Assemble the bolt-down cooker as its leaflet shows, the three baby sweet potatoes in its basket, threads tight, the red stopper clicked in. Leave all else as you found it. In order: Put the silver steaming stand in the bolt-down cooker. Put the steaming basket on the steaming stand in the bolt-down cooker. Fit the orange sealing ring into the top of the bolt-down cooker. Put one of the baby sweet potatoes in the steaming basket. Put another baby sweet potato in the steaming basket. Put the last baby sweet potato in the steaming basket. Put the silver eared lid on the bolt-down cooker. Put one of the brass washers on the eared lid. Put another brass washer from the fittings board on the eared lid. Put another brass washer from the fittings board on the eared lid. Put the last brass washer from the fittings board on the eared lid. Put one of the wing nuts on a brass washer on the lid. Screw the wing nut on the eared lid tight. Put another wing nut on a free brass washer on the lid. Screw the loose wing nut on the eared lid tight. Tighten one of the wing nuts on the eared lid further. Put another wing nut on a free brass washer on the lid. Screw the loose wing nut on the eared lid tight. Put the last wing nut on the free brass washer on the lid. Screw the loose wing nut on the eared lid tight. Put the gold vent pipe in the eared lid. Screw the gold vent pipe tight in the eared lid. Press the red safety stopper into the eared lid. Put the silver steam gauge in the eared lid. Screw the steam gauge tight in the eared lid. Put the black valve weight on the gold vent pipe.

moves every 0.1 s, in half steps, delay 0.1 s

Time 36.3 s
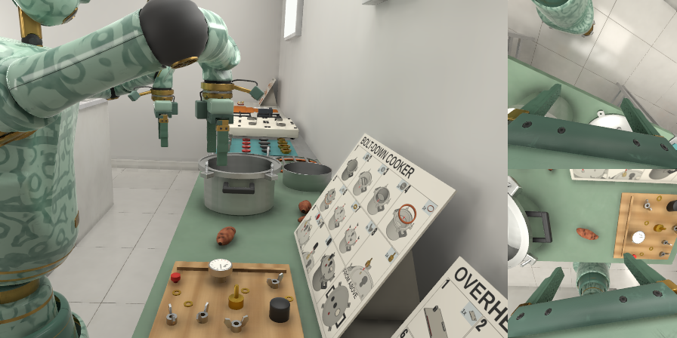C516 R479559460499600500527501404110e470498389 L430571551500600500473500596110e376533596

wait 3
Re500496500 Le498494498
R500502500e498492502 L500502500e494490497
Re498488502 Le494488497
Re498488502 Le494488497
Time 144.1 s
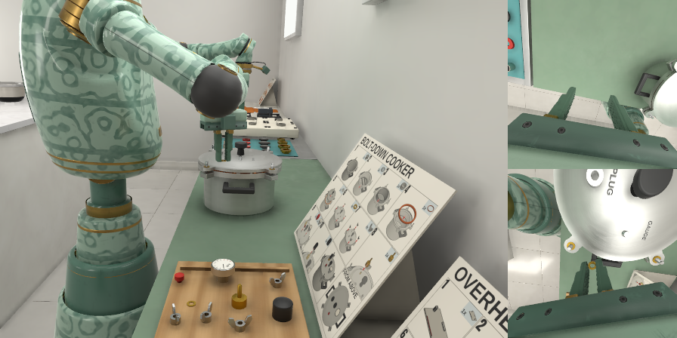C516 R480570502500600499592500539014e483520431 L489550613500600500501500400060e428504651

R476478613
R476486613e513496619
R475494616e501502615
R475496617e489500616
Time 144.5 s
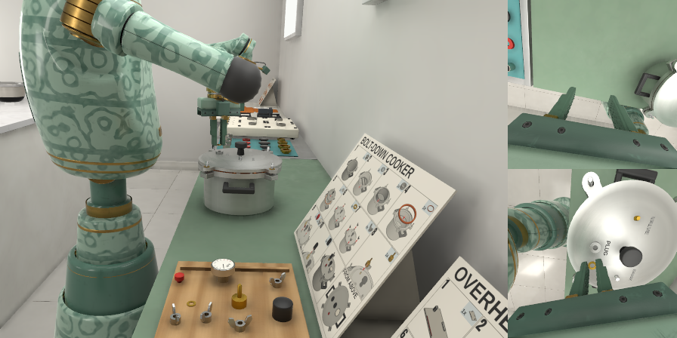C516 R475566527500600499592500539014e490516458 L489551613500600500501500400060e428504651

R476496613e480500609
R480498595e476502589
R486500572e477504567
R492500537
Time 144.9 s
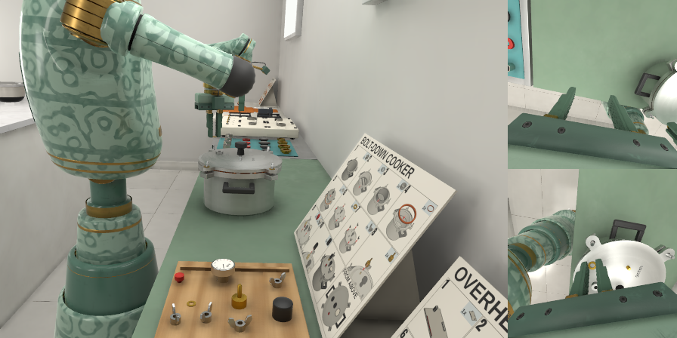C516 R470565551500600499592501539014e487515483 L489551613500600500501500400060e428504651

R497500510
hold
hold
hold
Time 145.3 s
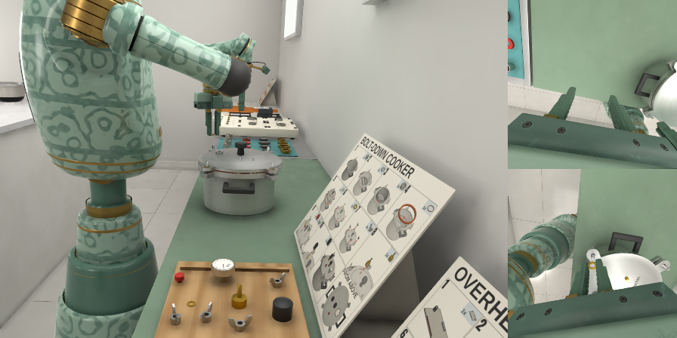C516 R469565556500600500592500539014e485516487 L489550613500600500501500400060e428505651

hold
R502524500
R502546500
R500542500
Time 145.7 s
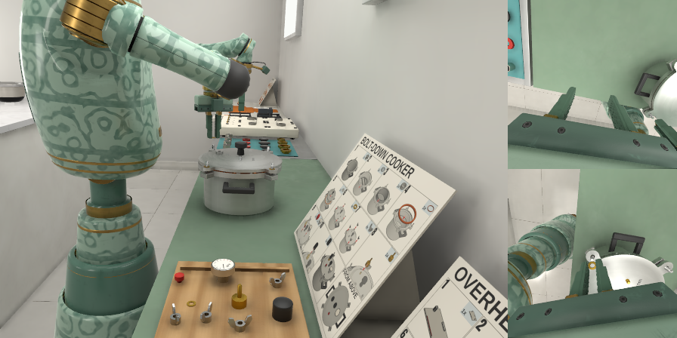C516 R469569557500600500592500539014e485517487 L489550613500600500501500400060e428505651

R500526500
R500512498
hold
R500500500
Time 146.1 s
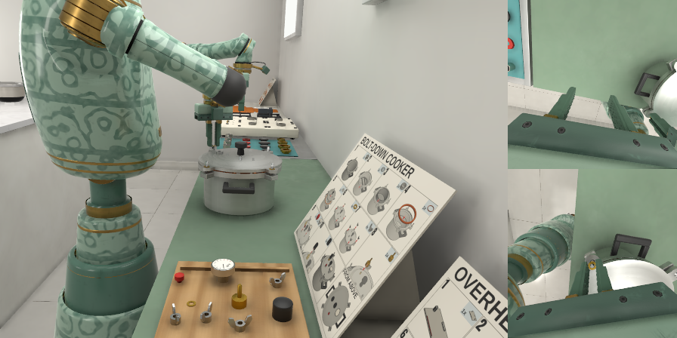C516 R469574556500600500592500539014e483522486 L489550613500600500501500400060e428505651

hold
R500500500
R500510500
R500518500
R500514500
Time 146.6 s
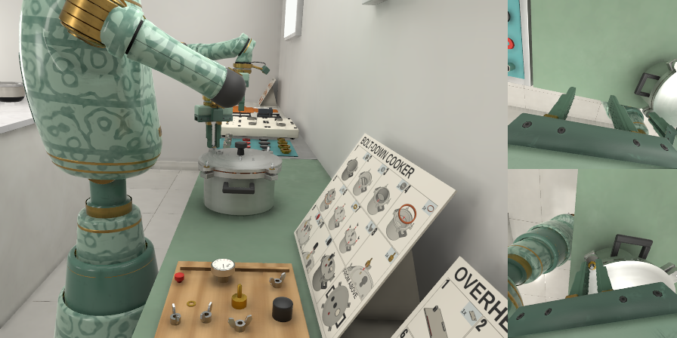C516 R469576556500600500592500539014e482522486 L489550613500600500501500400060e428505651

R500504500500500500515
R500500500500500500510
hold
hold
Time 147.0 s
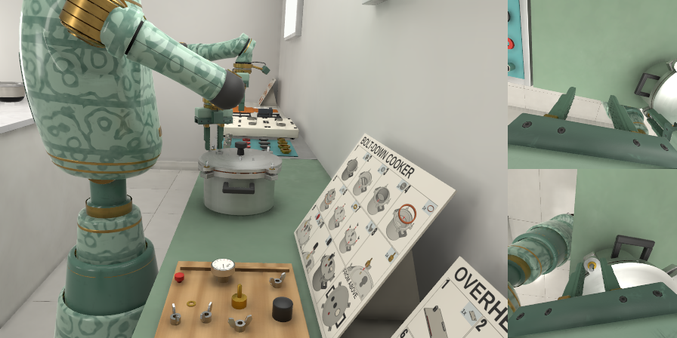C516 R469577557500600500592500539024e482524486 L489550613500600500501500400060e428505651

hold
hold
R499466490
R499436472
R501446434e534470442
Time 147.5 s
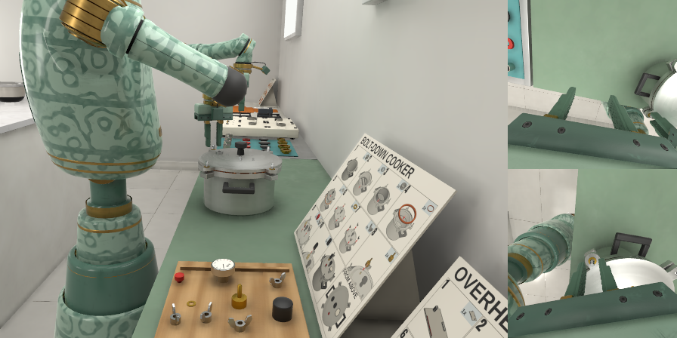C516 R469572555500600500592500539024e483522486 L489551613500600500501500400060e428505651

R504472393e532486404
R504488375e525492384
R504494373e515494380
R502500373e502500375
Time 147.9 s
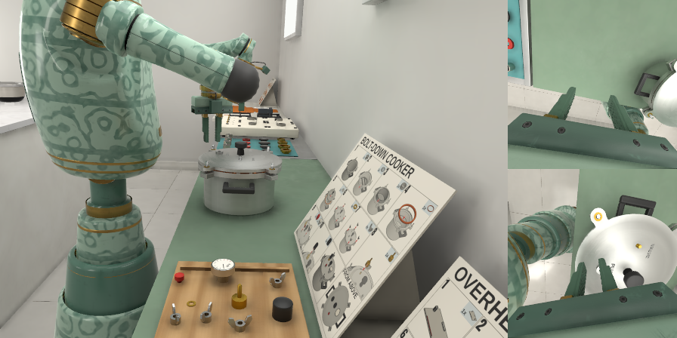C516 R470566536500600501592499539024e490517467 L489550613500600500501500400060e428504651

R502506377e486502375
R504512375e472504370
R502516375e455506366
R502524377e439506366
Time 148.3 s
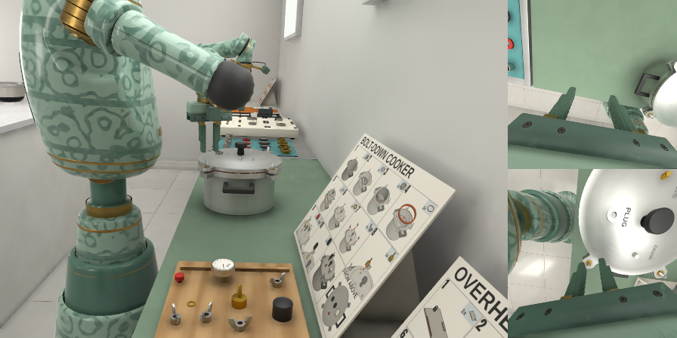C516 R471567505500600501592499539024e487518439 L489551613500600500501500400060e428504651

R503530379e423502368
R503532379500500502500
R503532379500500500503
R503534379
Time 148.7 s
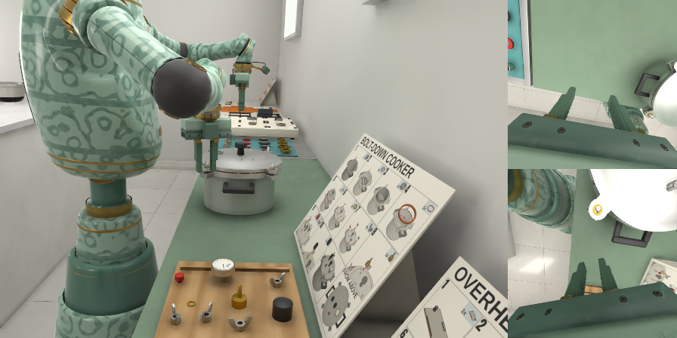C516 R471574478500600501592500539024e469518409 L489551613500600500501500400060e428504651

R503534379
R503534381500502500496
R503532383
R503532381
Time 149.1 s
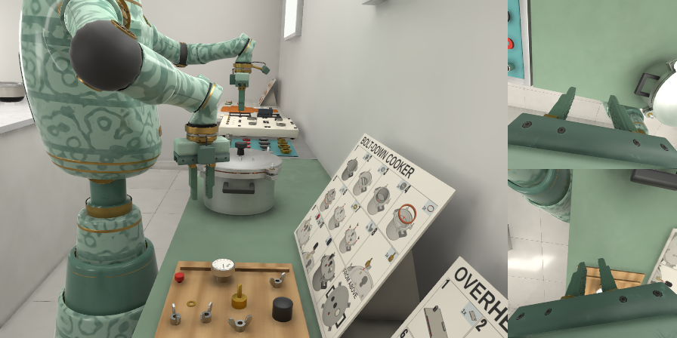C516 R471580455500600501592500539023e447507390 L489550613500600500501500400060e428504651

R505532379
R505532381
R503534381
R503534381
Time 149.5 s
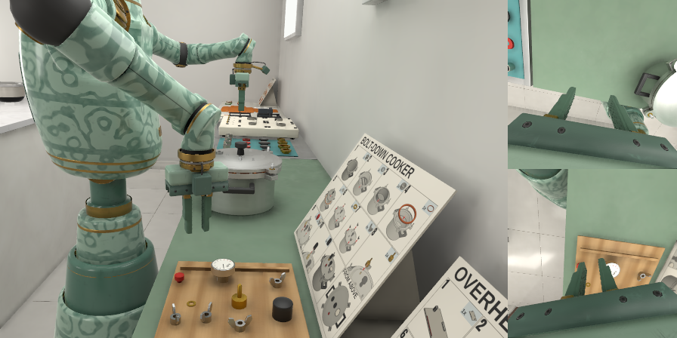C516 R472589425500600500592500539023e434492383 L489550613500600500501500400060e428504651

R503530385
R503526401
R502520425
R502510460
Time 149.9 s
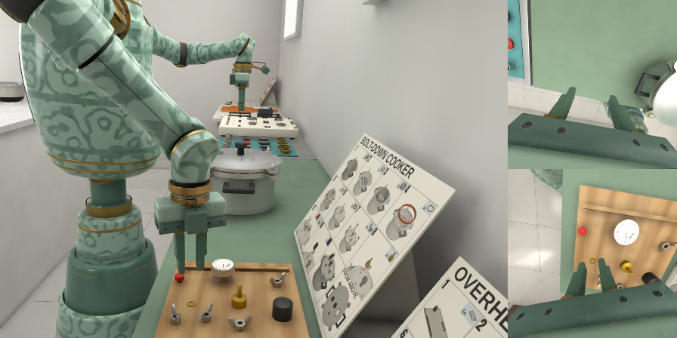C516 R472595401500600500592500539023e429487382 L489550613500600500501500400060e428504651

hold
hold
hold
hold
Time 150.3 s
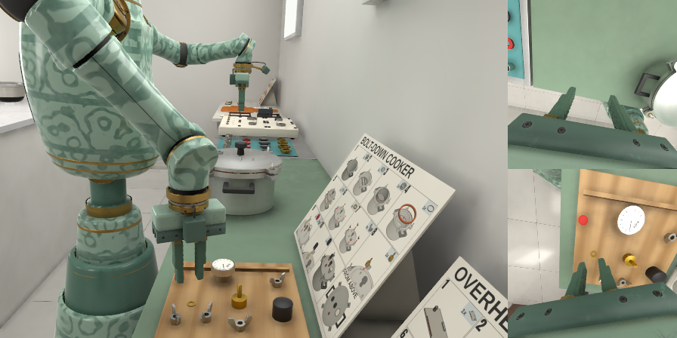C516 R473596398500600500592500539023e429487382 L489550613500600500501500400060e428504651

hold
R502524504
R505550506
R502554504
R500544502
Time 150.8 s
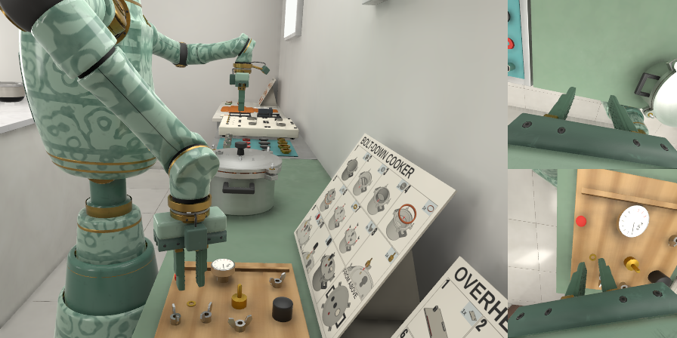C516 R473601399500600500592500539023e431491383 L489550613500600500501500400060e428504651

R498530500
R498518500
R500506500
R500502500500500500477
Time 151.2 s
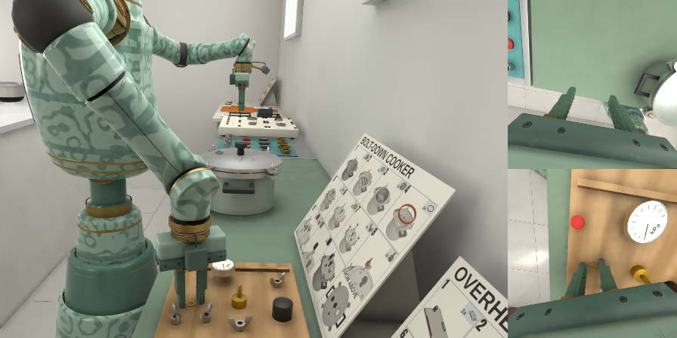C516 R473609399500600500592500539023e434496383 L489550613500600500501500400060e428504651

hold
R502502500
hold
hold
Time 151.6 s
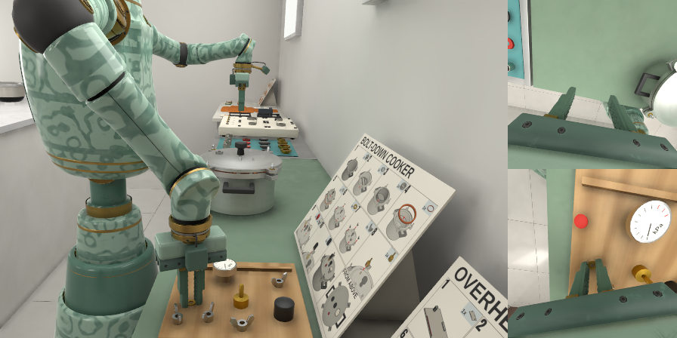C516 R473609399500600500592500539014e434496383 L489550613500600500501500400060e428504651

hold
R504472520
R511442545
R518438574
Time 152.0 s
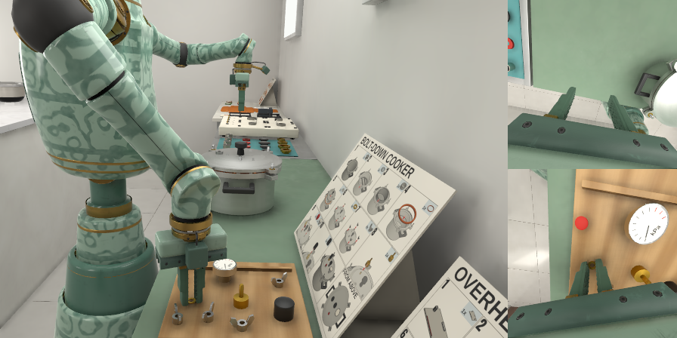C516 R473608400499600500592500539014e433495383 L489551613500600500501500400060e428504651

R523444602
R527454616
R529460618
R527462618e553546522
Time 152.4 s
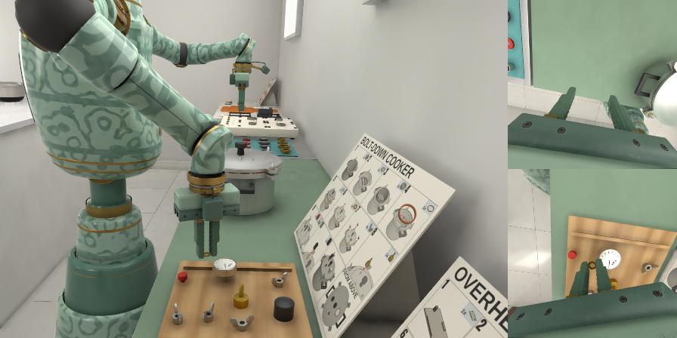C516 R479594421500600500592500539014e436496384 L489550613500600500501500400060e428504651

R527462620
R529462618
R527462618500498500500
R527464618
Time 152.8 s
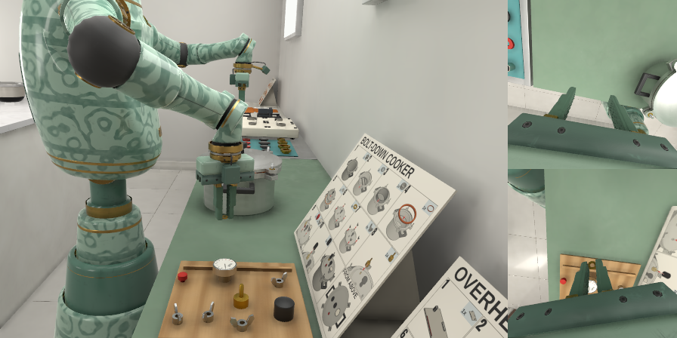C516 R485586447500600500592500538014e449507390 L489550613500600500501500400060e428505651

R527464618
R527464618
R527462618500500500500
R527462618
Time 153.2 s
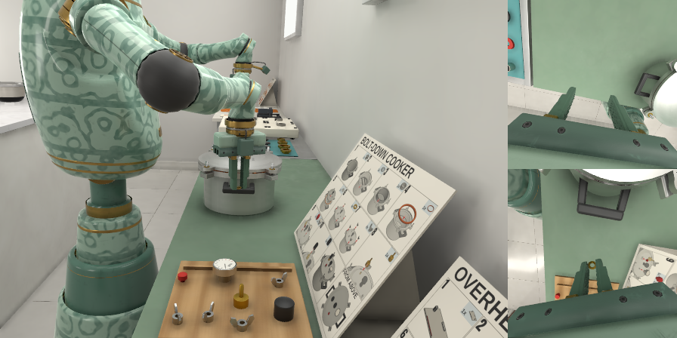C516 R492579473500600500592500539014e468516406 L489550613500600500501500400060e428505651

R527464616500500500500
R527466618
R527470618
R527478620
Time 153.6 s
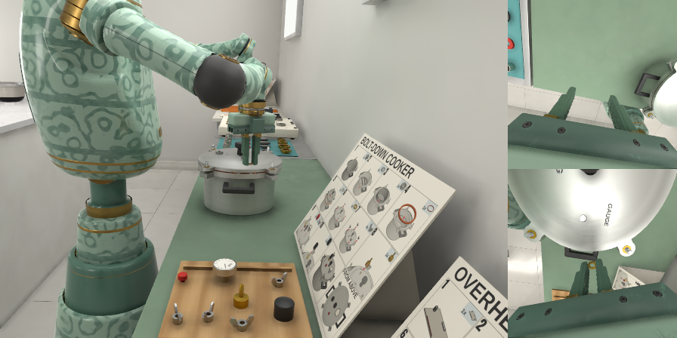C516 R499571499499600500592501539014e484515429 L489550613500600500501500400060e428505651

R527484620
R528488622502500498500
R530490621
R530492623
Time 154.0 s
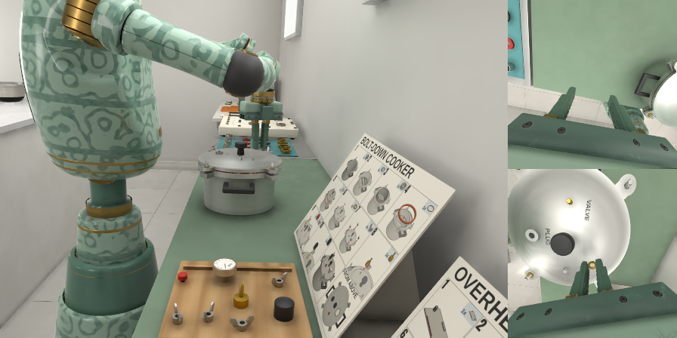C516 R505567526499600499592501539014e492512456 L489550613500600500501500400060e428505651

R529492618
R523492602
R519494576
R512496539
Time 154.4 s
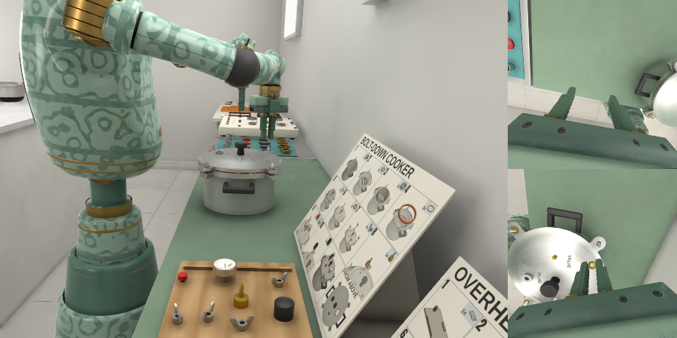C516 R511566552499600499592502539014e489509484 L489551613500600500501500400060e428505651

R505500511
hold
hold
hold
